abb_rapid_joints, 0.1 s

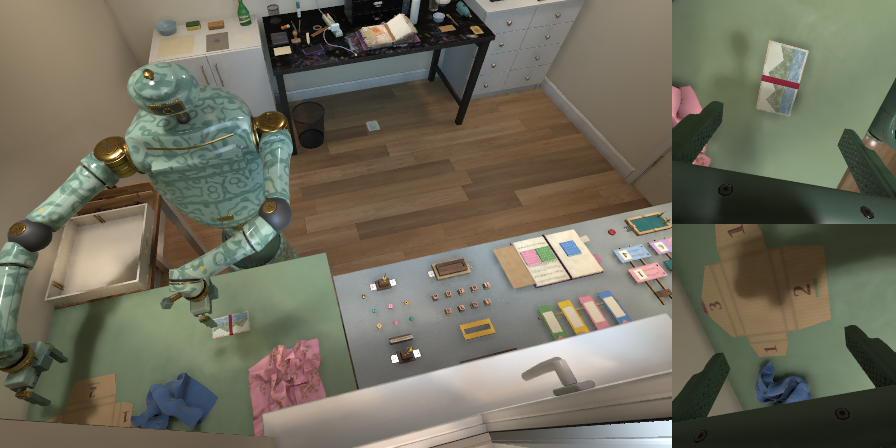R joints 88 50 -92 49 115 -81 -68, 608 -493 198, 23 1 -97, -97 0 -23, 110. L joints 93 0 -100 72 119 -95 13, 481 -49 193, 0 -1 -100, -100 -4 0, 110. Torso joints 374. Base. Camera 918 304 1203, -54 8 -84, 20 98 -4
T_ROB_R: MoveAbsJ [88.2,49.5,-92.2,48.6,115.3,-80.6,-68.4], vmax, fine, tool0;
T_ROB_R: g_MoveTo 110.0;
T_ROB_L: MoveAbsJ [92.5,0.2,-99.9,71.9,119.2,-94.6,12.8], vmax, fine, tool0;
T_ROB_L: g_MoveTo 110.0;
Set_torso [373.6];
Set_base [0.0,0.0,0.0];

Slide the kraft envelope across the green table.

T_ROB_R: MoveAbsJ [87.6,49.9,-90.9,49.2,114.4,-81.0,-67.9], vmax, fine, tool0;
T_ROB_L: MoveAbsJ [92.3,0.4,-99.5,72.1,118.9,-95.0,13.1], vmax, fine, tool0;
Set_torso [371.6];
Set_base [0.2,-0.2,0.0];
